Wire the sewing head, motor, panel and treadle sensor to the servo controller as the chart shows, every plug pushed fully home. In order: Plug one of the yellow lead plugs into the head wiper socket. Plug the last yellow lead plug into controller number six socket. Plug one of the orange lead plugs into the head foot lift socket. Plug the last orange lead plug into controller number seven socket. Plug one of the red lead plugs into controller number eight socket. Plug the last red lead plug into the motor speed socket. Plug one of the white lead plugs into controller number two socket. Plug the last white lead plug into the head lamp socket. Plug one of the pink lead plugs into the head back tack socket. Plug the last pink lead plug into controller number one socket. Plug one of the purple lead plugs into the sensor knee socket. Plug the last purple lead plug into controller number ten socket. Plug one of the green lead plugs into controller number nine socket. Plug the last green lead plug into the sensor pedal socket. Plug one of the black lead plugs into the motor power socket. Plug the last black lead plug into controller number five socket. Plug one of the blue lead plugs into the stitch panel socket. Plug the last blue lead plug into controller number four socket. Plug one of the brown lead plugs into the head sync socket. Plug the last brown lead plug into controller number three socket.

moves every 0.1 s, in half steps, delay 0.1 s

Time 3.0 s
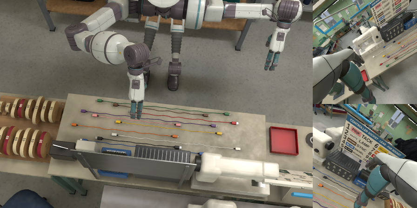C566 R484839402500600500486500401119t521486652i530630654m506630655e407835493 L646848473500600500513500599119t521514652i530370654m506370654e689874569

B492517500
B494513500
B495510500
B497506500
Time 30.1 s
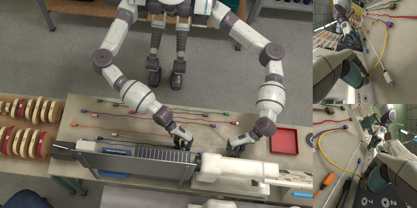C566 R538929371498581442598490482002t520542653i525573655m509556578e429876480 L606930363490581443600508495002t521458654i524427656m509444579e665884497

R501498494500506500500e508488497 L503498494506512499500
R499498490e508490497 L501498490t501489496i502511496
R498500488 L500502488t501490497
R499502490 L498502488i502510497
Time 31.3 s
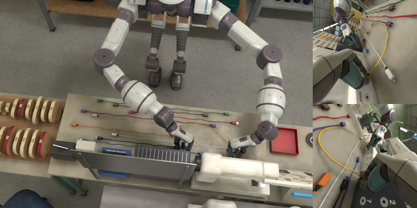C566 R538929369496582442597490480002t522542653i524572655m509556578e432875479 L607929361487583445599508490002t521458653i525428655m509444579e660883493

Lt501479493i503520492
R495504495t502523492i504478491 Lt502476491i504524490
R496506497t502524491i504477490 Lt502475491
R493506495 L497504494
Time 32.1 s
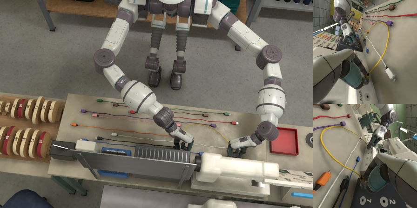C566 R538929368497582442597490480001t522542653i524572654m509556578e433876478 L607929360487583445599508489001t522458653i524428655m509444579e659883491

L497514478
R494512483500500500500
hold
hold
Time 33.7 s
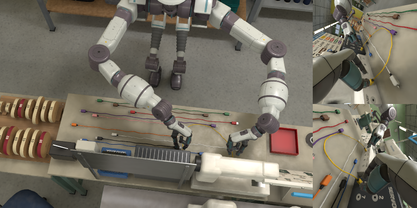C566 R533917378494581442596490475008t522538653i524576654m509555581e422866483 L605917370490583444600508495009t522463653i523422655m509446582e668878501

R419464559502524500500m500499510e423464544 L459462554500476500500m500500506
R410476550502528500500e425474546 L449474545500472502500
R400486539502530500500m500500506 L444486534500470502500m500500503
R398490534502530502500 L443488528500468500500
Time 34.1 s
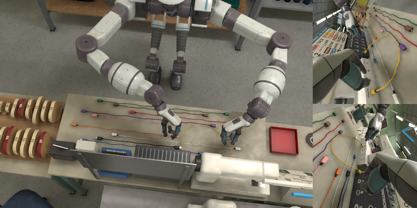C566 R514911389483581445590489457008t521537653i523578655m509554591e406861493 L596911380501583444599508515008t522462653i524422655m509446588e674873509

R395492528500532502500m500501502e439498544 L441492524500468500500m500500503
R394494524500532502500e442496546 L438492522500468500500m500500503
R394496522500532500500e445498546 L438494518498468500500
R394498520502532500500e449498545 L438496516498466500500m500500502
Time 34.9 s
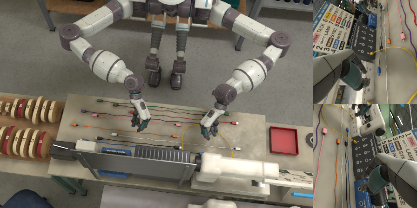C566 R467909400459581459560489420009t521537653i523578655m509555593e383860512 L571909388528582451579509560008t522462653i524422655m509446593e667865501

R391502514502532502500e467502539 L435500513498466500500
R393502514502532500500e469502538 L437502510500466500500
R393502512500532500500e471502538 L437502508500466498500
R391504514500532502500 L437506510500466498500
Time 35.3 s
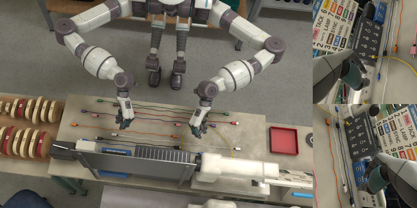C566 R447909403452582468542489410009t521537653i523578655m509555593e376861521 L560909390538582457565510576008t522462653i524422655m509446593e656863490

R391506514500532502500 L435508511500468498500
R391510514500532502500e474508534 L437512510500468500500e422490444
R393514512500532502500e478504533 L439514510500466500500
R393516514500532500500e480506531 L439516510500466498500
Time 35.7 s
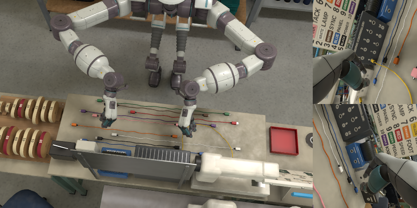C566 R424911406446582480521490403009t521537653i523578655m509555593e370863529 L547911393546582467545510589008t522462653i524422655m509446593e641861478

R395518514500532500500e482508529 L437520508500468498500
R395532514500530502500e481520527 L439534510502468498500
R398534509500528502500e483516526 L441534508500470498500
R401542511500528502500e485516524 L445542509500472498500
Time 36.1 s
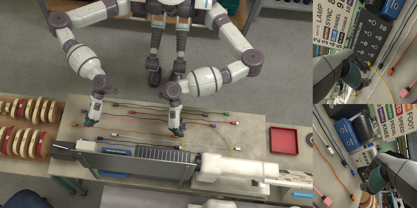C566 R399918410443582493497490401009t521537653i523578655m509555593e367866535 L534917395554582479522511597008t522462653i524422655m509446593e622862468

R413542512498524500500 L451542509500476500500
R431552511500518500500 L461554509502480500500
R452544506500512502500 L472544504500486498500
R470536502500508502500 L482536502500492498500
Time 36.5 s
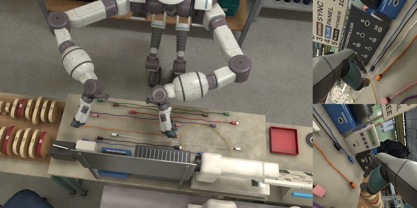C566 R386926412442582500486490402009t521537653i523578655m509555593e365870538 L527926396556582486510510599008t522462653i524422655m509446593e609867463

R486518502 L494518501500496500500
R496506503 L500506500
hold
hold
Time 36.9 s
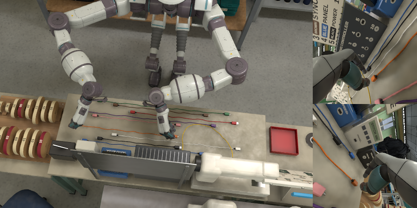C566 R385929412442581501484490402009t521537653i523578655m509555593e364871538 L526928397556582487508510599008t522462653i524422655m509446593e607869462

hold
hold
hold
R502518502 L502518502
R503536504 L504536499
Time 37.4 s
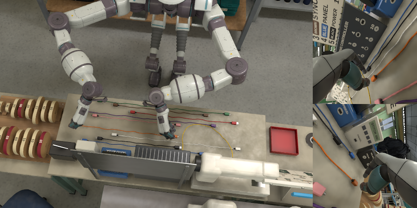C566 R385929413442581501484489402009t521537653i523578655m509555593e364872538 L526929397556582487508511599008t522462653i524422655m509446593e607869462

R503544504e500510498 L504544499e498516498
R500538502e501508496 L502536498
R500526502e501508496 L500526500
R500520502e500506500 L500518502
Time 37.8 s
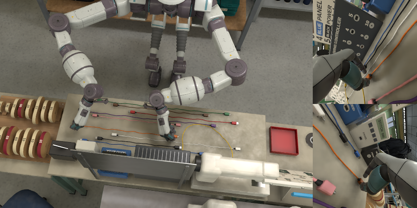C566 R385938413442581501484490402009t521537653i523578655m509555593e364874538 L527937396556582487508510599008t522462653i524422655m509446593e607873462

L500510500
L500506500t500501500
R500506498
Rt502499501
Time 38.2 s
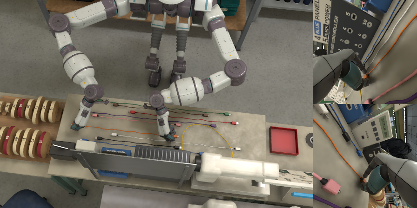C566 R385938413442581501484490402008t520538653i523578655m509555593e365874537 L527937397556582487508510599007t520461653i524422655m509446593e607873462

Rt502501501i500497500 Lt501500501i500503500
Rt502504500i501494500 Lt501497501i500506500
Rt502506500i501494500
R498504498t502506500i501494500 Lt501495500i501506500
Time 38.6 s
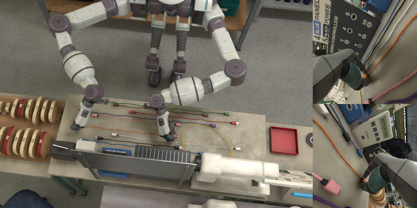C566 R385938413442581501484490402004t519540653i524574655m509555593e365874537 L526937397556582487508510599004t520460654i524426656m509446593e607873462

Rt502502499i500498499 Lt502497499i501503499
Rt503505498i501495498m500500499 Lt502494498i501506498m500500498
Rt503508497i501492497m500499496 Lt502491497i501509496m500501496
Rt503510497i502490497 Lt502490497i501510497
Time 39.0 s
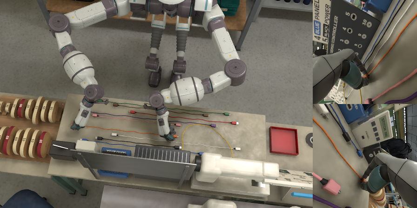C566 R385938413442581501484490402003t519540653i524573655m509555592e365874537 L527938397556582487508510599002t520459653i524427655m509446592e607873462

Rt503510498m500500496 L500502498m500500496
R502494498m500500496 L500494498t503490498m500500496
R504484499t503509498m500500496 L498482498m500500496
R506466499t502508498i500493498m500500496 L494466501t502492498i501508498m500500496
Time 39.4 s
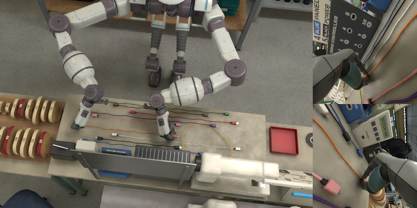C566 R385938413442581501484490402002t520541653i525572655m509554586e365874537 L526937396556582487508510599001t520459653i524427655m509446586e607872462

R508456501t501505499i500496499m500500496 L492458503t502495499i501505499m500500496
R506468499t501504499 L492470503t502496499i501504499m500499497
Rm500501499 L498488500
L500500498m500499501
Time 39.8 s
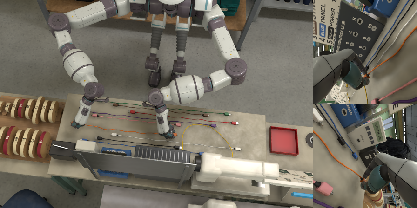C566 R387931413442581501484489402002t520541653i524573655m509554582e365872537 L525930397556582487508511599002t521459653i524427655m509446582e606870462

Rm500500501 Lt501495499
hold
R500498502
R500498502
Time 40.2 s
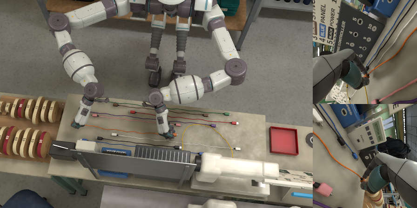C566 R387931413442581501484490402003t520541653i524573655m509555583e365872537 L525930397556582487508510599003t521459653i524427655m509445583e606870462

R500498502 L500498500
hold
hold
hold
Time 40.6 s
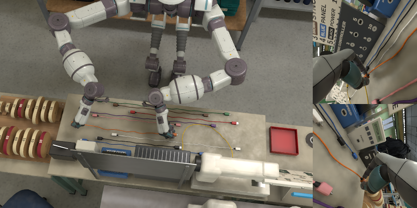C566 R387931413442581501484490402003t520541653i524573655m509554583e364872538 L525930397556582487508510599003t521459653i524427655m509445583e606870462

R514484498500496500500t501506498i501494498m500500501 L508486499500504500500t501494498i501506498
R534466496500492500500i501493498m500501499e502482498 L516472500500510500500t501493498i501507498m500500499
R560450494500484500500t501507498m500501498e507476491 L528456498500516500500m500500498e547468516
R578444496500478500500i501493498m500501497e510476485 L538452499500520500500m500499497
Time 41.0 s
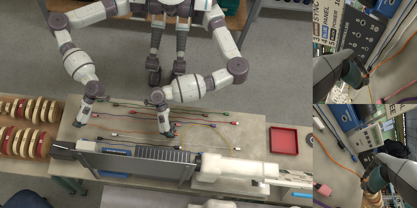C566 R395924412442581496492490401003t520541653i524572655m509555582e365869537 L529924396555581482516510598002t521459653i524427655m509445582e611867464

R590446492500474500500e512478482 L546452496500524500500t501492498i501508497m500499497
R596456491502472500500m500500498e514480480 L550462495502528500500t501491498i501510497
R599462489502470500500t501509498i501492497e515484476 L552464493500532500500t501489497i501511496
R602474491502468500500t502510498i502490497e515488476 L552474495500532500500t502487496i502512496m500500499
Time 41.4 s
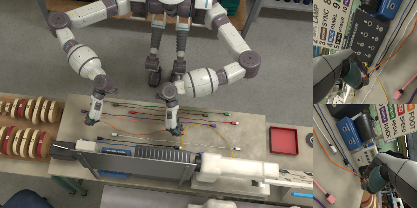C566 R412915410443581486510490401003t520541653i524572655m509556580e368865533 L537916395552581473534510594003t521459653i524427655m509444579e627861471

R602482491500466500500t501509498i501492498m500500499e515492476 L554484497502534500500t502486496i502514496
R605474486500466498500t502510497i501490497e517484476 L554476493500534502500t502484495i502515495
R604490492502466498500t502512497i501488496e522492469 L556492497502534502500
R605488488500464498500t502513497i502487496e522492469 L556488493500534502500
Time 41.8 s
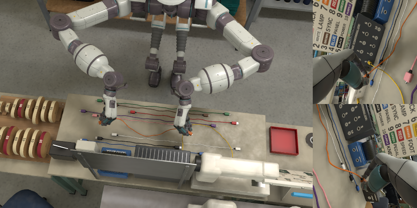C566 R434911407448581473534491406002t520541653i524572655m509556579e372863527 L548912394544581461555510583002t520458653i524428655m509444579e645861481

R605496488500464500500t503514496i503486495e524492467 L556496495502536502500
R603500486502464500500t503515496i503485495e526496464 L558500492502536500500
R605492484500464498500e528496464 L557494490500536502500
R603496486500464498500e531496462 L557498490502536502500
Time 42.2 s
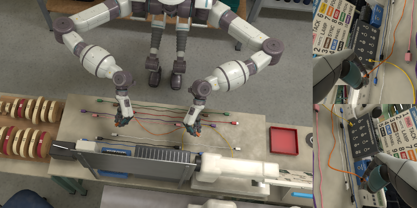C566 R457910404456581461556491418002t520541653i525572655m509556579e377861519 L559912392533581452574509566002t520458653i524428655m509444579e659864492

R603498484500466498500e531496462 L557496490502534502500
R603500482502466498500e535496459 L555500489502534502500
R602504480502464500500e539498457 L555504487502536502500
R602502477500464500500e543496456 L556502483500536500500
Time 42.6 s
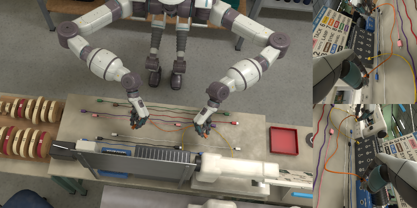C566 R479910400467582452575491434002t520541653i525572655m509556579e385860511 L569911390520582446588509546002t520458653i524428655m509444579e669865503

R602506476500464498500e545498456 L556504482500536500500
R602504474500464498500e549496455 L554502479500534502500
R597512473502466498500e552506453 L553512477502534502500
R598510465500466498500e558502452 L551508471502534502500
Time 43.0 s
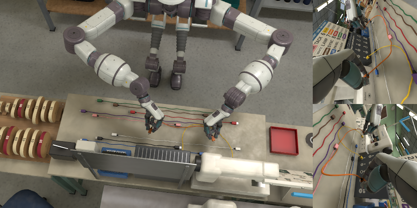C566 R500911395480582446589492455002t520541653i525572655m509556579e395859501 L580911386506582442597509523002t520458653i524428655m509444579e673868508

R596514461500466498500 L552514469502534500500
R593516457500468500500 L548514463502532500500
R581518455500472500500 L541516460502528500500
R566516451500476498500 L531514458500524500500
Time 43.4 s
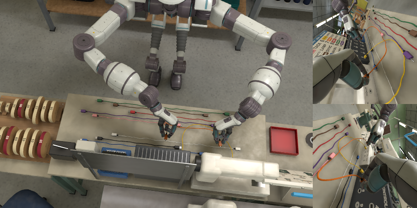C566 R520914386493582443597492476002t520541653i525572655m509556579e409862490 L589914378493582444600509501002t520458653i524428655m509444579e671873505

R543514456500484498500e548520469 L521514461500516500500
R526510466500492498500 L512512468500508500500
R512504482500496500500 L506504483t502487497i502513496e488496485
Lt502492498i501508497
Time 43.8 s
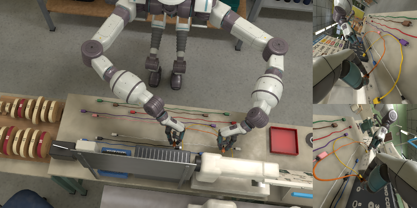C566 R527916378498582443598492484002t520541653i525572655m509556579e417865485 L593917372488582444599509493002t520458653i524428655m509444579e667875499

Rt503511497i500490497 Lt502494499i501507498
Rt503507498i500494498 Lt502493498
R500502500 Li501507498
hold
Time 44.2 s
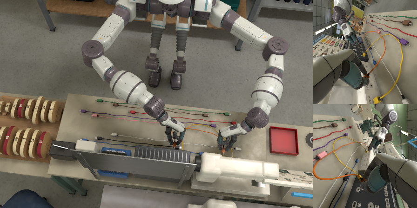C566 R527916379498582443598491484003t520541653i524572655m509556579e417865486 L592916372488582444599509493003t521459653i524427655m509444579e667875500

hold
hold
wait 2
R500500498 L500500498
L500502498
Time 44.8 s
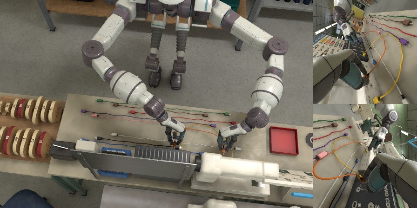C566 R527916378498582443598491484003t521541653i524572655m509556579e417865485 L592916372489582444599509493003t521459653i524427655m509444579e667875500

R500502498
hold
hold
hold
R497522494498500500500t501509498i501491497 L501522492500502500500t501491498i502509497
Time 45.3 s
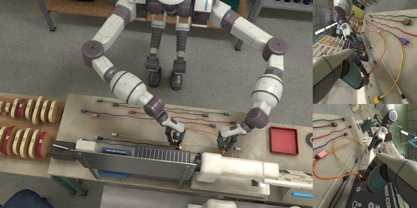C566 R527916378498582443598491484003t521541653i524572655m509556579e417866485 L592917372488582444599509493003t521459653i524427655m509444579e667875499

R494546487496502501500 L502546482
R493562481t502510497i502490497 L503560475502502498500t501490497i502510497
R493554481498502498500t502509498i501491498 L503550475t501491497i501509497
R496534482e504518497 L501534480
